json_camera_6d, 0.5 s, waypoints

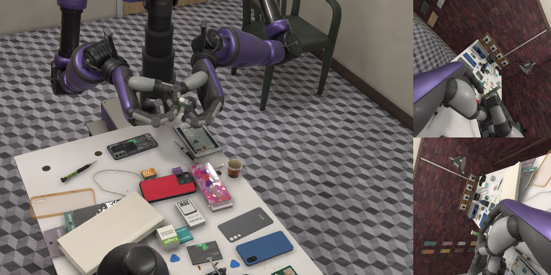R -80 -91 1477, 98 16 -11, -19 90 -39, 0, tips 27 66 195, 32 95 198, 11 79 109, -18 75 98, -39 74 89. L -90 -68 1510, -68 55 -48, -70 -68 21, 10, tips 29 -56 196, 30 -109 198, 11 -76 130, -17 -70 116, -37 -68 105. Camera 1126, 8 -77 -64
{"right": {"position": [-0.080, -0.091, 1.477], "rotation": [-0.039, -0.402, -0.915, -0.195, 0.901, -0.387], "gripper": 0.000, "thumb": [0.027, 0.066, 0.195], "index": [0.032, 0.095, 0.198], "middle": [0.011, 0.079, 0.109], "ring": [-0.018, 0.075, 0.098], "little": [-0.039, 0.074, 0.089]}, "left": {"position": [-0.090, -0.068, 1.510], "rotation": [0.213, -0.481, -0.850, -0.700, -0.682, 0.211], "gripper": 0.010, "thumb": [0.029, -0.056, 0.196], "index": [0.030, -0.109, 0.198], "middle": [0.011, -0.076, 0.130], "ring": [-0.017, -0.070, 0.116], "little": [-0.037, -0.068, 0.105]}}

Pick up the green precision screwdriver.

{"right": {"position": [-0.079, -0.092, 1.477], "rotation": [-0.038, -0.402, -0.915, -0.193, 0.901, -0.388], "gripper": 0.000, "thumb": [0.028, 0.072, 0.193], "index": [0.033, 0.090, 0.195], "middle": [0.011, 0.079, 0.109], "ring": [-0.018, 0.075, 0.098], "little": [-0.038, 0.073, 0.089]}, "left": {"position": [-0.095, -0.064, 1.507], "rotation": [0.213, -0.479, -0.852, -0.702, -0.681, 0.207], "gripper": 0.009, "thumb": [0.029, -0.056, 0.196], "index": [0.030, -0.108, 0.198], "middle": [0.011, -0.076, 0.130], "ring": [-0.017, -0.071, 0.116], "little": [-0.038, -0.068, 0.105]}}
